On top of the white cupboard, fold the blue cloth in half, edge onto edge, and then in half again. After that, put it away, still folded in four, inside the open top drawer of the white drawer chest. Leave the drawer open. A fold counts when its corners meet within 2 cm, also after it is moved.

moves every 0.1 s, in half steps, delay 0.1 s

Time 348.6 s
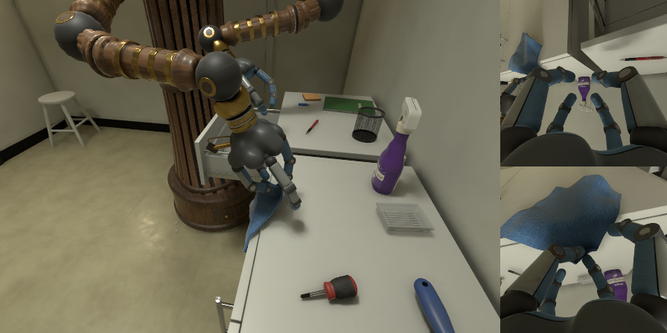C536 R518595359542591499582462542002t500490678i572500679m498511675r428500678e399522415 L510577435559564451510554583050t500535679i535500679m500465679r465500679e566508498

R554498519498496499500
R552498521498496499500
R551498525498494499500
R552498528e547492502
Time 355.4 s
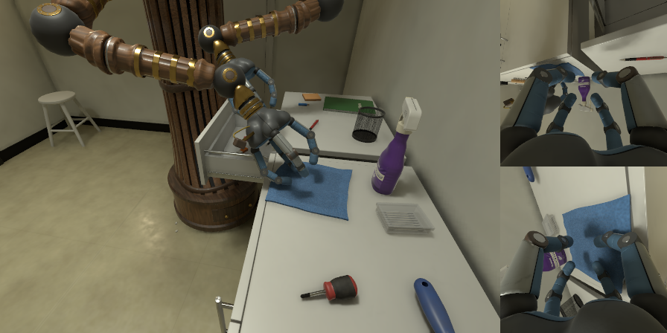C536 R531594374562567459499552585061t500460679i540500679m500540679r460500679e388518415 L510577435559564451510554583050t500535679i535500679m500465679r465500679e566508498

hold
hold
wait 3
R500500503
R500504503
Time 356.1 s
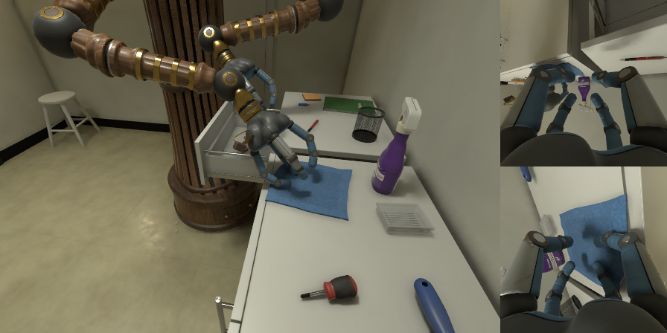C536 R531595374562567459499552585061t500460679i540500679m500540679r460500679e388519415 L510577435559564451510554583050t500535679i535500679m500465679r465500679e566508498

R500506503
R499504502
R488504503498494499500
R476506504498488499500
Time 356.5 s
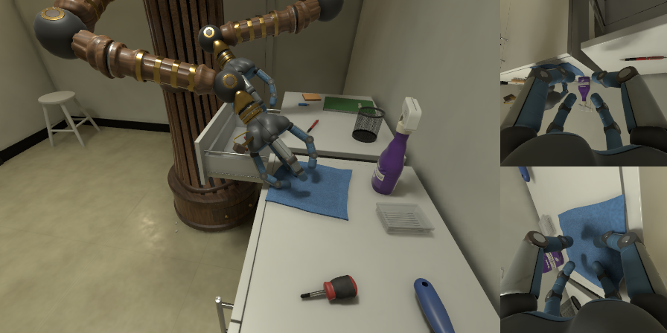C536 R531596374562567460499553585060t500460679i539499678m499539679r460500679e388520416 L510577435559564451510554583050t500535679i535500679m500465679r465500679e566508498

R468504502500484500500i502501501m501502500
R463504502502482501500i503502501m502503501
R463504502500482500500i504502501m503503501
R465504503500482500500i505502501m503504501
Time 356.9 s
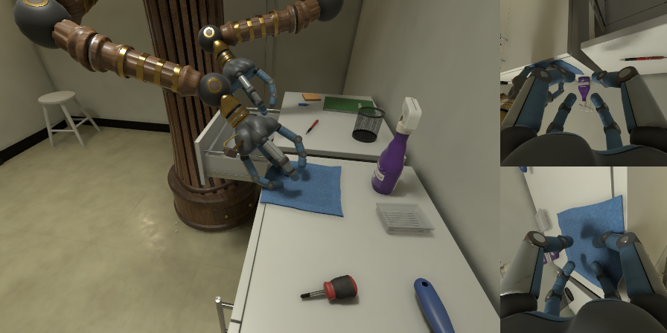C536 R524597375567567467489553584059t500460679i537499678m498538678r460500679e382514414 L510577435559564451510554583050t500535679i535500679m500465679r465500679e566508498

R468504502502484501500i506503502m504504501
R472504501500486503500i507503502m504505502
R483504502499492502500m505505502
R493504502i507503503m505506502
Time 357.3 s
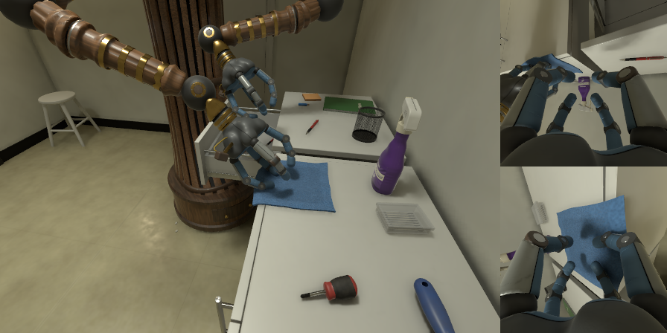C536 R518597375570567475479553582059t500460679i538499678m498538678r460500679e378503411 L510577435559564451510554583050t500535679i535500679m500465679r465500679e566508498

Ri507503503
R497506500m505507502
Ri508504502
R496506499m505507502
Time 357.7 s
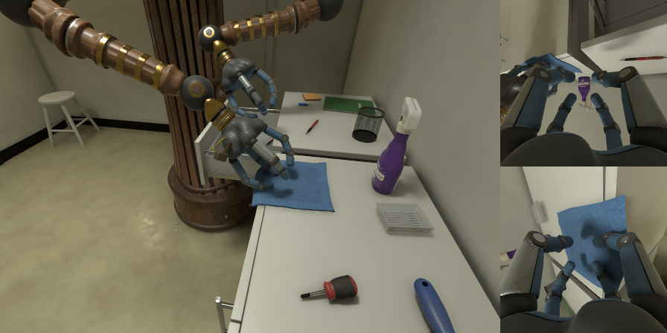C536 R518597375570567475479553582059t500460679i538499679m499538678r460500679e377502411 L510577435559564451510554583050t500535679i535500679m500465679r465500679e566508498

R494506498502500501500i509504502m505508502
R487506500i509505502
R483506502m506508502
R486506502i509505503
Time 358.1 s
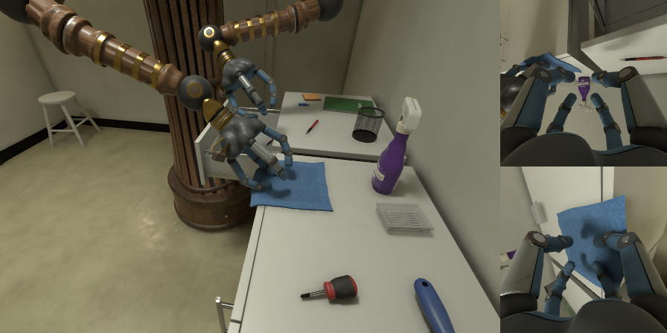C536 R517597375570567476479552583060t500460679i538499678m499539678r460500679e377501411 L510577435559564451510554583050t500535679i535500679m500465679r465500679e566508498

Ri509504503
hold
Rm505508502
hold
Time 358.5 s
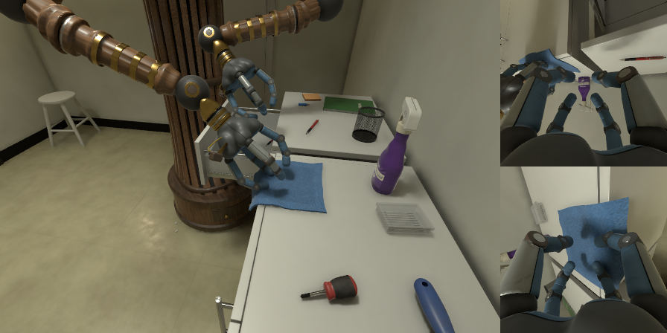C536 R516597375570567476479552583060t500460679i540501679m500539678r460500679e376500411 L510577435559564451510554583050t500535679i535500679m500465679r465500679e566508498

hold
Ri508503502
Rm505508503
hold
R498502503t500496500i512502502m505513503r496500500 L498502499498500499500t500504500i504500500m500496500r496500500
R498488503498502499500t500492500i518502502m505519502r492500500 L495510491497498498500t500510500i509500500m500491500r491500500
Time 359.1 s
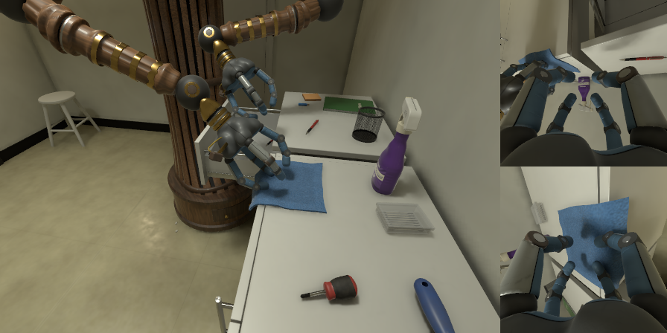C536 R516597375570567476479552583061t500460679i541501679m500540679r460500679e376500411 L510577435559564451510555583051t500535679i535500679m500465679r465500679e566508498

R493476499497506498500i518502501m504520501r492500500 L488522480498496496500t500513500i513500500m500487500r487500500
R473468489497506495500i514501500m502517500 L480536467497496495500e454514474
R449470478496504489500i505499500 L475546457493496492500
R432482470494502485500i494498499m497495499 L472550452492494491500
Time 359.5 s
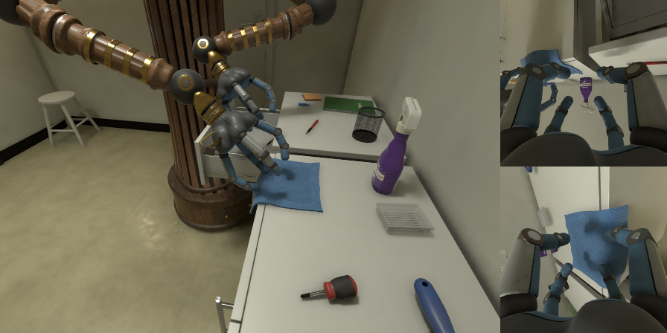C536 R511591373571565472483554582088t500452679i559503680m504559680r452500679e370501413 L507584428563561451510556582076t500548679i548500679m500453679r453500679e559511494

R422498467494500485500i490498499m496490499 L471554449492494491500
R422510467494500485500m496490499 L471556446492494491500
R432524470494500485500m498494500 L474556446492494491500e416528477
R455548480494500485500i498499500 L480552448492496491500e421524481
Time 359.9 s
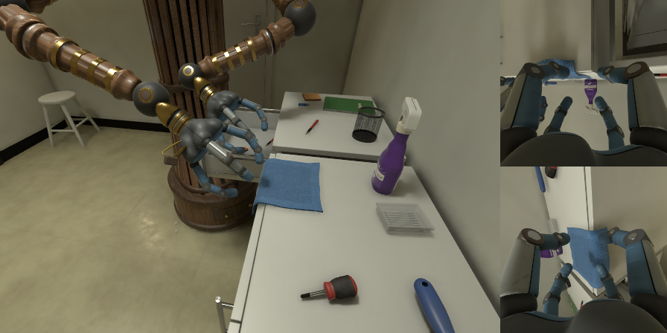C536 R495592365578555469490559580080t500452679i550501679m500551679r451500679e355505420 L501596416570553452509560579078t500549679i549500679m500451679r451500679e543519489

R478566493494500485500 L487546452492498491500e430522488
R493566499494500488500 L497540459493500492500
R497554500495500491500 L500532464495502493500
R500540503498502493500 L501522473495502493500
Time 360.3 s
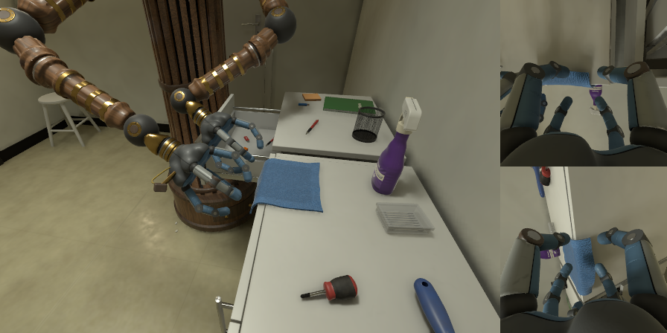C536 R490605363583545467496563577078t500452679i549500679m500549679r451500679e351520428 L499606405575545451512563577078t500549679i549500679m500451679r451500679e527524486

R499526504498502496500 L502516484
R499512504 L501506493498502499500
R500502503
R502498501500500500500
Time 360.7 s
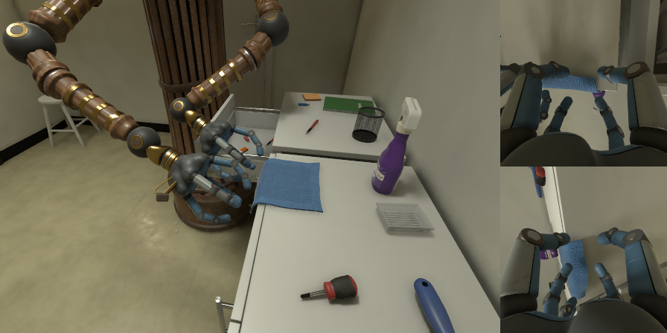C536 R490610363584543466498564577078t500452679i549500679m500549679r451500679e352528432 L498609402576542450514564575078t500549679i549500679m500451679r451500679e521526486

hold
hold
hold
hold
L502480504502500504500
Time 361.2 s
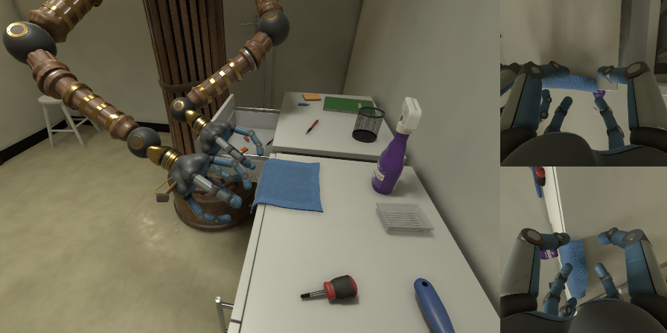C536 R490610363584542466498564577078t500452679i549500679m500549679r451500679e352528432 L499608402576542450514564575078t500549679i549500679m500451679r451500679e521526486

L503458505505500509500
L503436505509500515500e547458492
L505424507512500517500e555450492
L522424495511500519500e562452498
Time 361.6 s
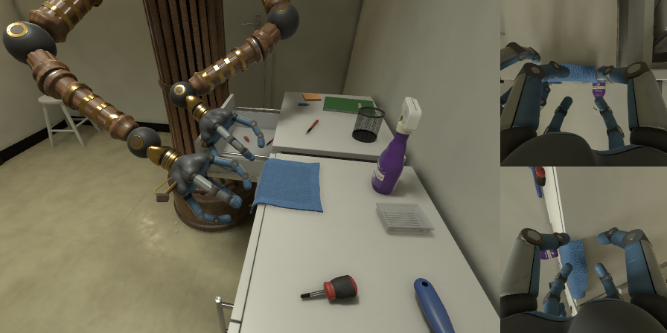C536 R490610363584542466498564577078t500452679i549500679m500549679r451500679e352528432 L499598402572550452510561578078t500549679i549500679m500451679r451500679e528521485

L544438483511500519500e563458504
L564462471510498516500
L575486463509498512500
L579496461507500511500e540484511
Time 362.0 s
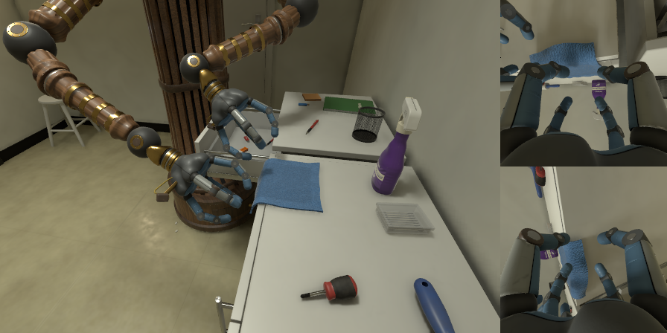C536 R490610363584542466498564577078t500452679i549500679m500549679r451500679e352528432 L509588397565563457502555583078t500549679i549500679m500451679r451500679e543511486

L579496458505500509500e534482509
L579498458505500509500e530488511
L579498461505502509500e527492511
L575498463505502509500e521492509
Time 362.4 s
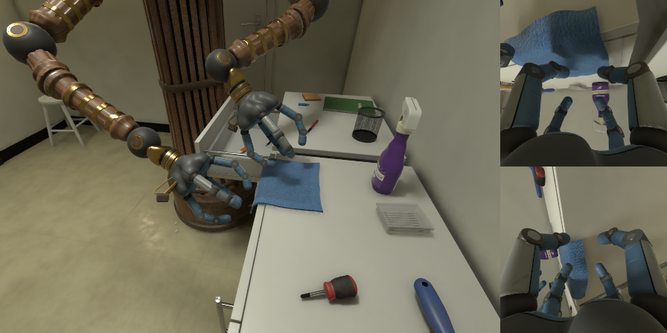C536 R490610363584543466498564577078t500452679i549500679m500549679r451500679e352528432 L527589387560570461498551586078t500549679i549500679m500451679r451500679e551508488

L566504465504500511500e512498507
L545518472502500507500e494508501
L527530478e481514495
L514530486
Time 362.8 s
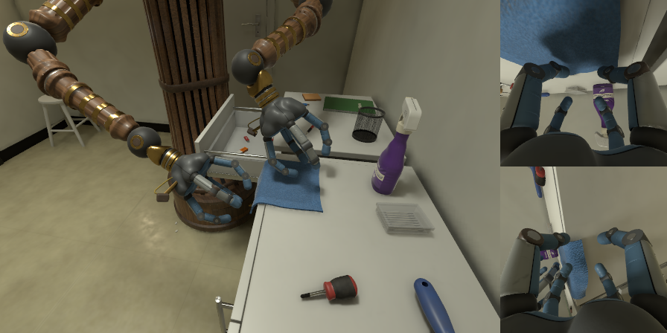C536 R490610363584543466498564577078t500452679i549500679m500549679r451500679e352528432 L539592379556574463495547588078t500549679i549500679m500451679r451500679e554507490

L506522492
L502510497
L502504501
R500498503 L505504504
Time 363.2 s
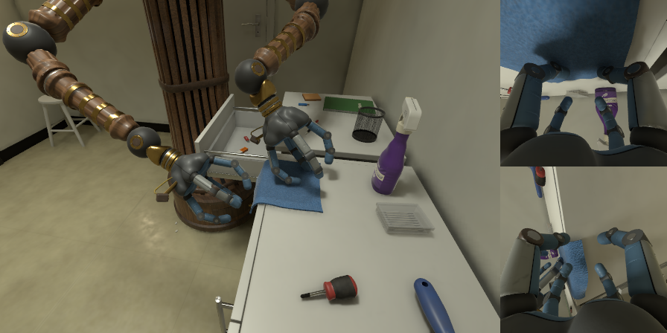C536 R490610363584542466498564577078t500452679i549500679m500549679r451500679e352528432 L540595377556574463496548588077t500548678i548500679m500451679r451500679e551509489

L509502502
L512502501500498500500
L514502501t500502501i501501501
L512502501t500503501
